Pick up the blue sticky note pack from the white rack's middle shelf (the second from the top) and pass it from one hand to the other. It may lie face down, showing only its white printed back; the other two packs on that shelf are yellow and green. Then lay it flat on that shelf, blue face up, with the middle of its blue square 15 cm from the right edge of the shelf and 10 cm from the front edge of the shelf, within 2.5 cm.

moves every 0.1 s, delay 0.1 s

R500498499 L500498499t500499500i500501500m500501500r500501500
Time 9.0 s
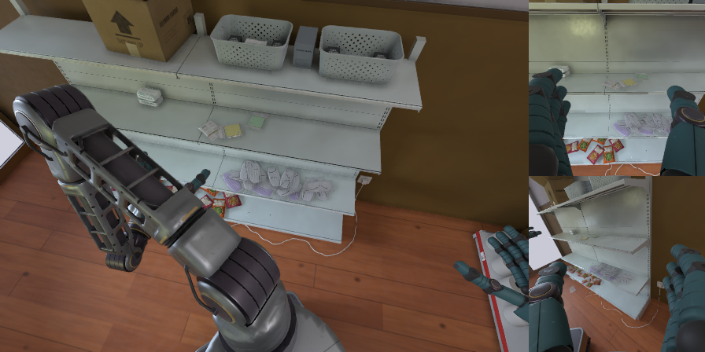C556 R672713322452508587587517546202t500381732i537616735m500616735r463616735e655625197 L414708401523507597597500477202t500620732i537383734m500383734r463383734e395596353

L500499500500500499500t500494500i500506500m500506500r500506500
L500500502499500498500t500488500i500512500m500512500r500512500
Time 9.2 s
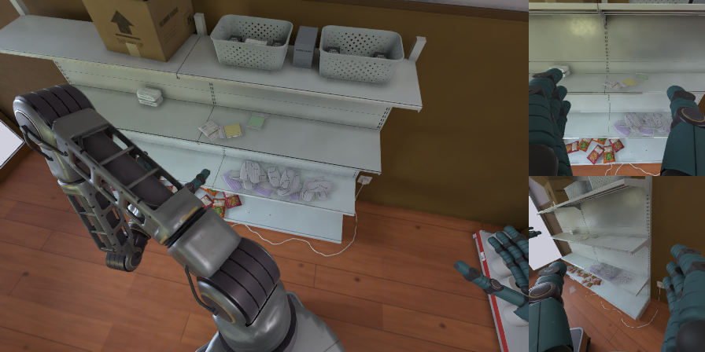C556 R672713322452508587587517546202t500381732i537616735m500616735r463616735e655625197 L414708402523507597597499477202t500619732i537384735m500384735r463384735e395596353

R499499498 L500503506497500496500t500489500i500512500m500512500r500512500
L500505510496499493500t500491500i500511500m500511500r500511500
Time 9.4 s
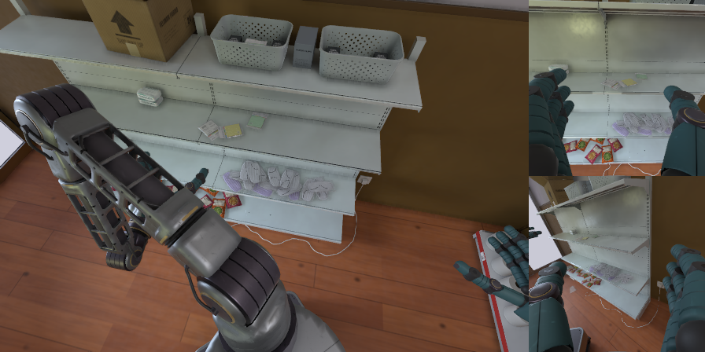C556 R672713322452508587587517546202t500381732i537616735m500616735r463616735e655625197 L414708402523508597597497477189t500610732i537393735m500393735r463393735e395596354

L501508515494498490500t500493500i500511500m500511500r500511500
L501510519492498488500t500494500i500511500m500511500r500511500
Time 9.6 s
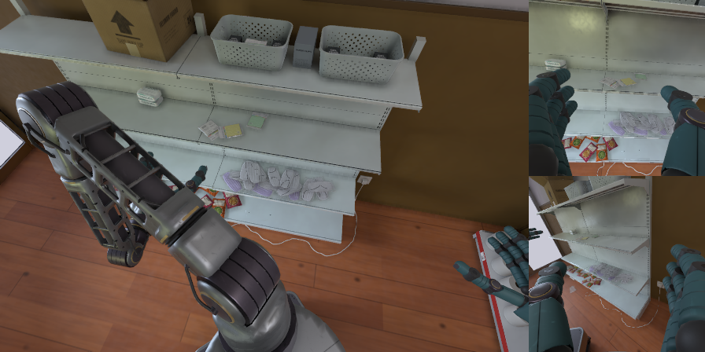C556 R672713322452508587587517546202t500381732i537616735m500616735r463616735e655625197 L414710405523510597597490478177t500605732i537400735m500400735r463400735e396596355

L501512522491497487500t500494500i500511500m500511500r500511500
L501513523490497487500t500493500i500511500m500511500r500511500
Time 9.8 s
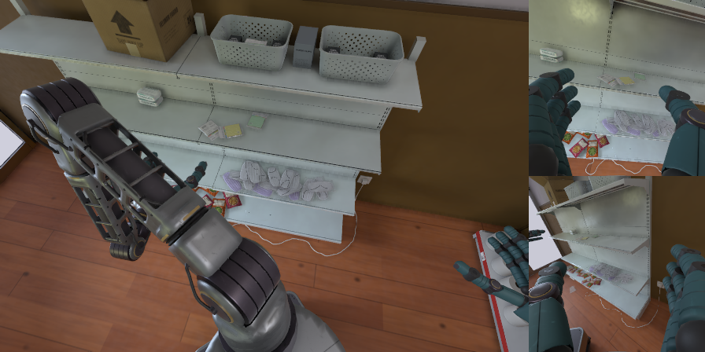C556 R672713322452508587587517546202t500381732i537616735m500616735r463616735e655625197 L414713410523513596596479480166t500602733i537407735m500407735r463407735e398595356

L501513523490496487500t500492500i500511500m500511500r500511500
L500512523490496487500t500491499i500511500m500511500r500511500
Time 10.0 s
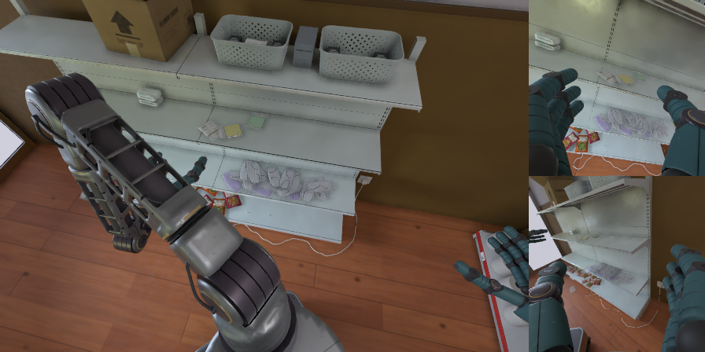C556 R672713322452508587587517546202t500381732i537616735m500616735r463616735e655625197 L415716415523518596593467484155t500597733i537414735m500414735r463414735e400594358

L501512524490495486500t500490499i500511500m500511500r500511500
L501512524489495486500t500490499i500512500m500512500r500512500
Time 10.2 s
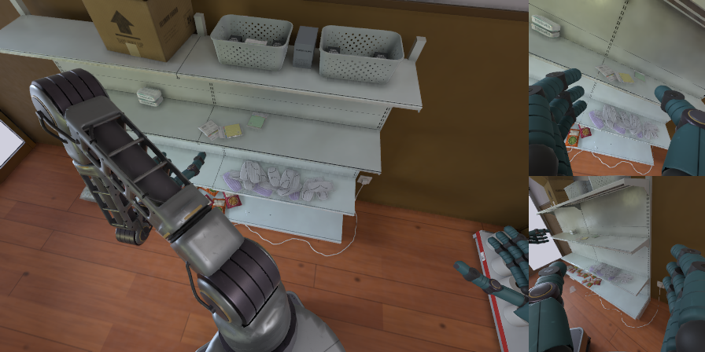C556 R672713322452508587587517546202t500381732i537616735m500616735r463616735e655625197 L415720421523522595589456489142t500592732i537421735m500421735r463421735e402592360

L501513523489495487500t500490500i500512500m500512500r500512500
L501513523490494488500t500489500i500512500m500512500r500512500
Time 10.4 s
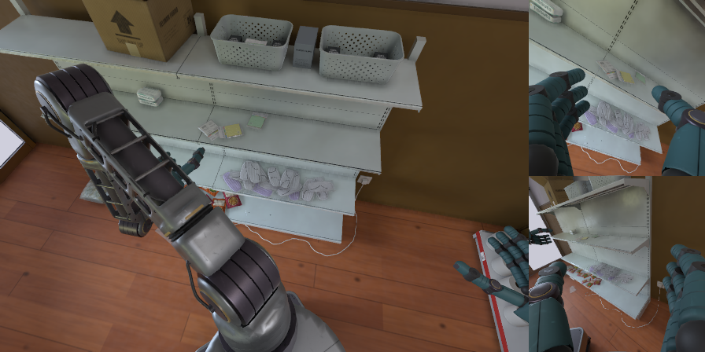C556 R672713322452508587587517546202t500381732i537616735m500616735r463616735e655625196 L415723426523526594584446495129t500586732i537429735m500429735r463429735e405591361

L501512523490493488500t500489500i500505500m500505500r500505500
L501512524490494487500t500489500i500505500m500505500r500505500
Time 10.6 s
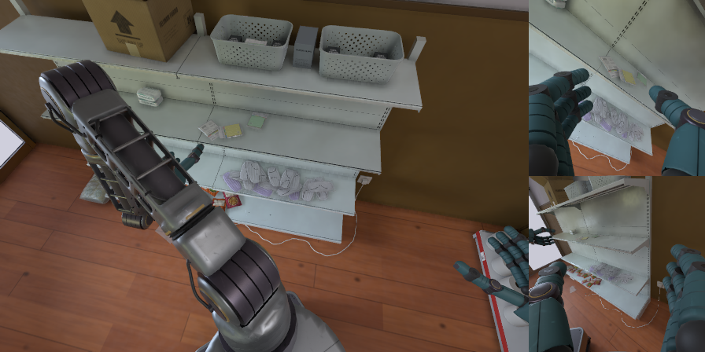C556 R672713322452508587587517546202t500381732i537616735m500616735r463616735e655625196 L416727432522531593578438502116t500580732i537436735m500436735r463436735e407590363

L501512523490494487500t500489500
L501513523490493487500t500489500i500503500m500503500r500503500
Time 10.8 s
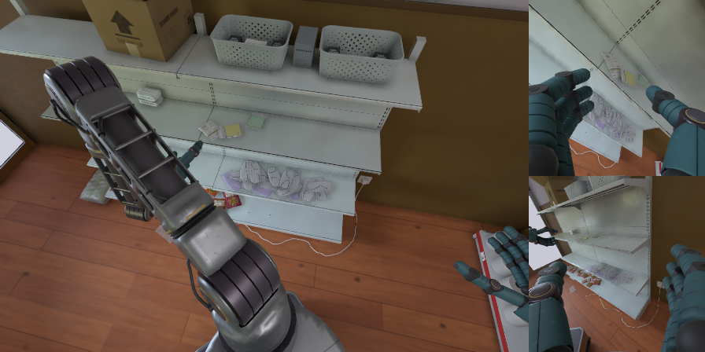C556 R672713322452508587587517546202t500381732i537616735m500616735r463616735e654625196 L416730437522535591571430510108t500573732i537437735m500437735r463437735e409589364

L501512523490492488500t500498500i500502500m500502500r500502500e509495505
L502512524490492488500t500490499i500507499m500507499r500507499e508496505
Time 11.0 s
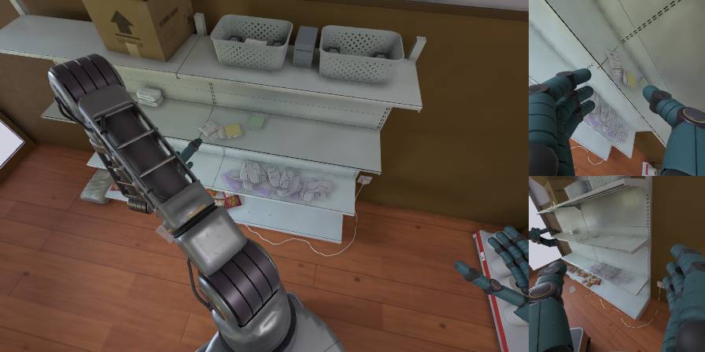C556 R672713322452508587587517546202t500381732i537616735m500616735r463616735e655625196 L416733443521539590562424519100t500567732i537439735m500439735r463439735e410589366

L502512523490492488500t500496500i500501500m500501500r500501500
L502513523490492488500t500492500i500503500m500503500r500503500
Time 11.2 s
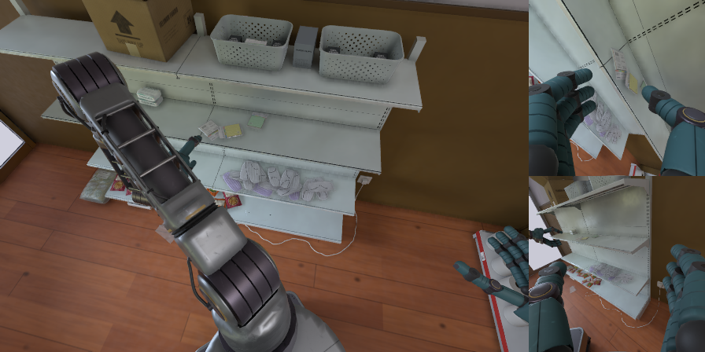C556 R672713322452508587587517546202t500381732i537616735m500616735r463616735e655625196 L417737448520543588553420527094t500564732i537442734m500442734r463442734e411588366

L501513523491491488500t500500501i500497500m500497500r500497500
L501512524491491489500t500501500
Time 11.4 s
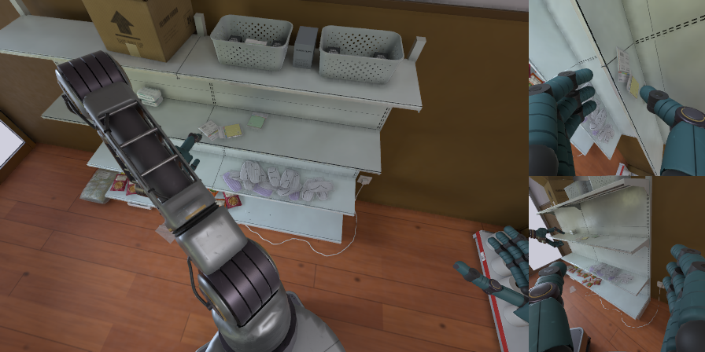C556 R672713322452508587587517546202t500381732i537616735m500616735r463616735e654625196 L417740453520547586543417536091t500561732i537442735m500442735r463442735e413589368

L502511523491491489500
L503511522491491489500
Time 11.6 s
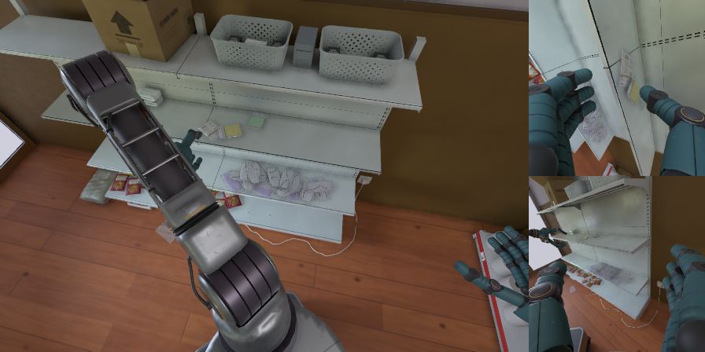C556 R672713322452508587587517546202t500381732i537616735m500616735r463616735e655625196 L418743459519551584533416544094t500562732i537440734m500440734r463440734e414589369

L503510519492492491500
L502508516493493493500
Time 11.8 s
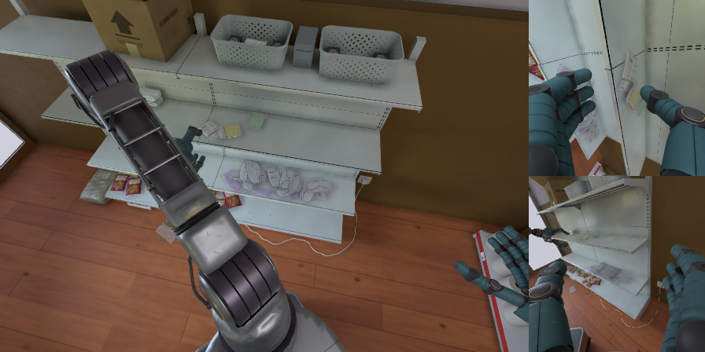C556 R672713322452508587587517546202t500381732i537616735m500616735r463616735e654625196 L418747464518555582522417551095t500563732i537440734m500440734r463440734e415590371

L502505511495495495500
L501502507497496497500
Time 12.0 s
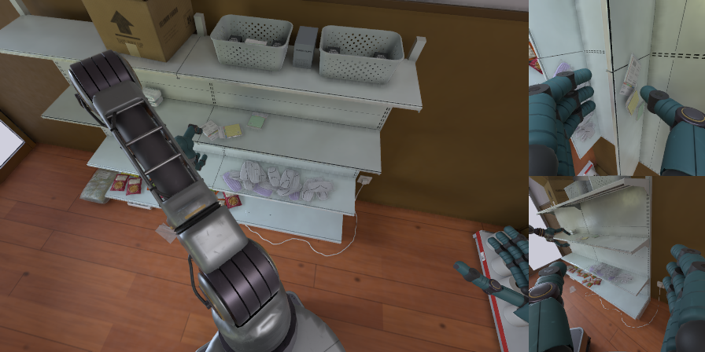C556 R672713322452508587587517546202t500381732i537616735m500616735r463616735e655625196 L419749467518558580515418556095t500563732i537440734m500440734r463440734e416591372

L500500503499498499500
L500498500
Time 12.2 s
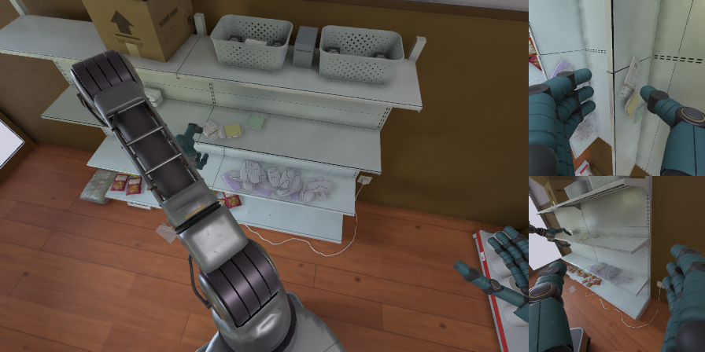C556 R672713322452508587587517546202t500381732i537616735m500616735r463616735e655625196 L419750469517559579512419557095t500563732i537440734m500440734r463440734e417591372

hold
hold
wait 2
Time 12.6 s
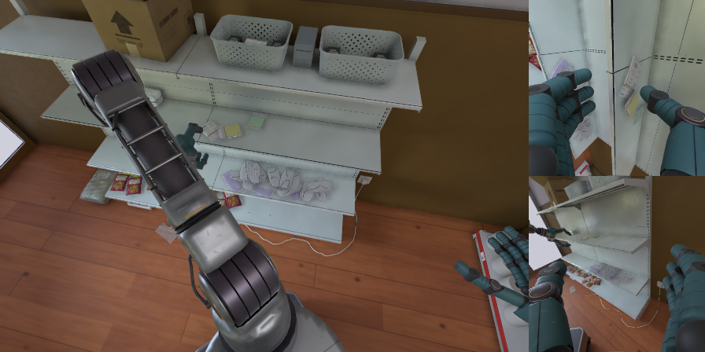C556 R672713322452508587587517546202t500381732i537616735m500616735r463616735e654625196 L419750469517559579513419557095t500563732i537440734m500440734r463440734e417591372

L499498498
L499497497
L499496497
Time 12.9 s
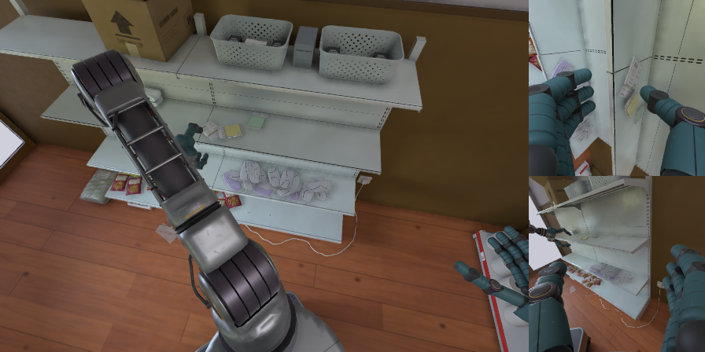C556 R672713322452508587587517546202t500381732i537616735m500616735r463616735e654625196 L419750469517559579513419557095t500563732i537440734m500440734r463440734e417591372

hold
hold
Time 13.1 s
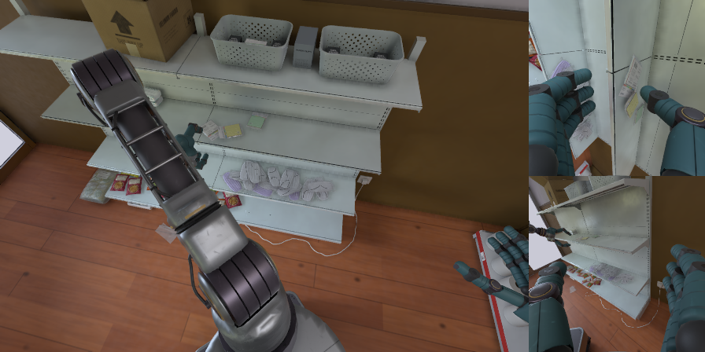C556 R672713322452508587587517546202t500381732i537616735m500616735r463616735e655625196 L419749468517559579513419557095t500563732i537440734m500440734r463440734e417590372

hold
L499501500
L500505501
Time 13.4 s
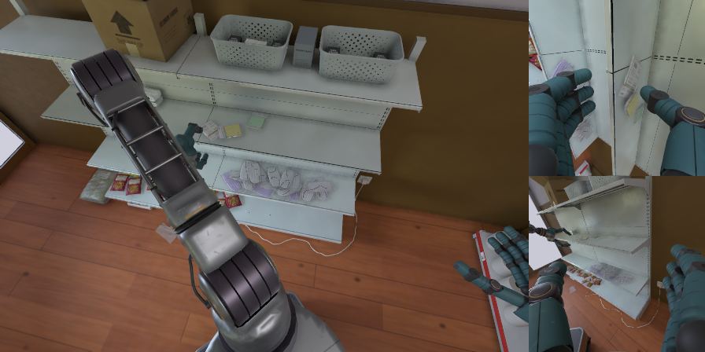C556 R672713322452508587587517546202t500381732i537616735m500616735r463616735e655625196 L419749468517559579513419557095t500563732i537440734m500440734r463440734e417590372

L501512503
L502517507e495520506
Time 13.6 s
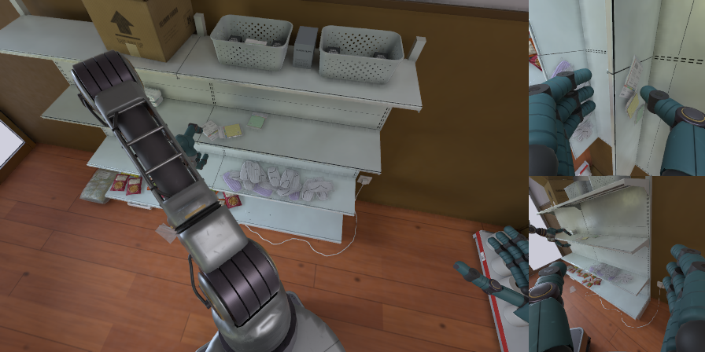C556 R672713322452508587587517546202t500381732i537616735m500616735r463616735e654625196 L419750469517559579513419557095t500563732i537440734m500440734r463440734e417592373

L504520515e497524509
L505517523
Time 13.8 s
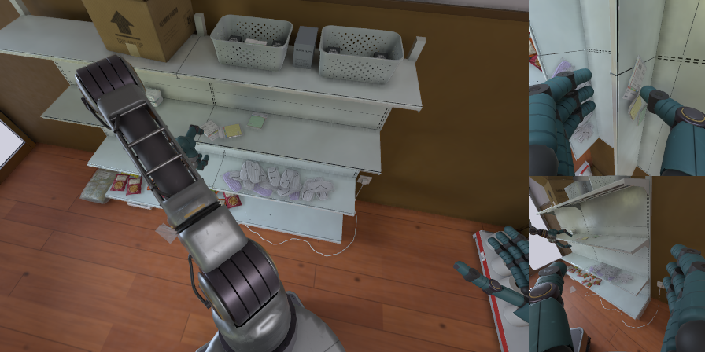C556 R672713322452508587587517546202t500381732i537616735m500616735r463616735e654625196 L419755471517559579513419557095t500563732i537440734m500440734r463440734e415596374

L508509530
L508501533
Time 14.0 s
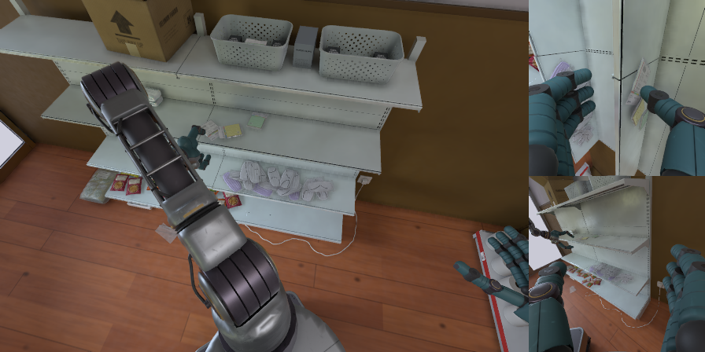C556 R672713322452508587587517546202t500381732i537616735m500616735r463616735e655625196 L421759476518558579513419557095t500563732i537440734m500440734r463440734e416601376

L507496530
L505496524
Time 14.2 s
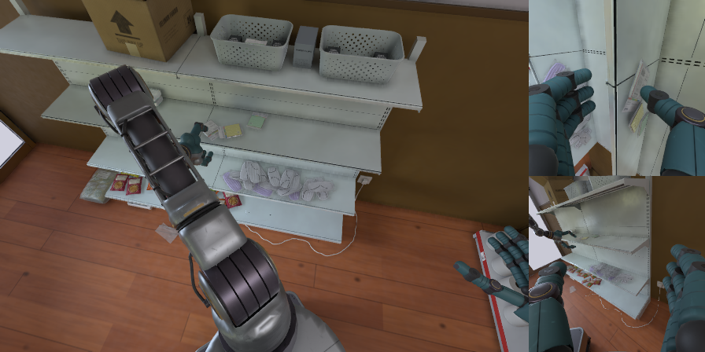C556 R672713322452508587587517546202t500381732i537616735m500616735r463616735e655625196 L422760483518558579512419557095t500563732i537440734m500440734r463440734e417604378

L503497515500499500500
L502497508
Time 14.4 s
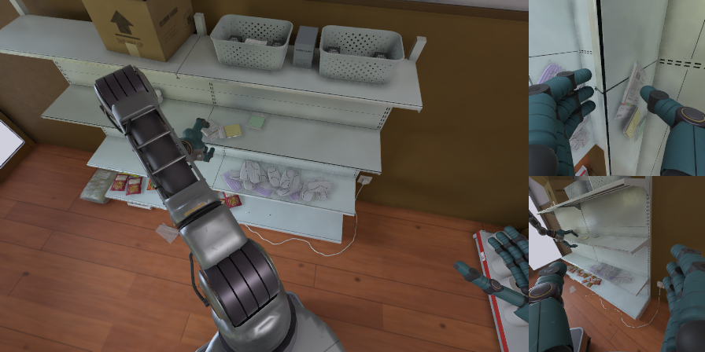C556 R672713322452508587587517546202t500381732i537616735m500616735r463616735e654625196 L423760488517559579513419557095t500563732i537440734m500440734r463440734e419605380

R499498499 L501497503
hold
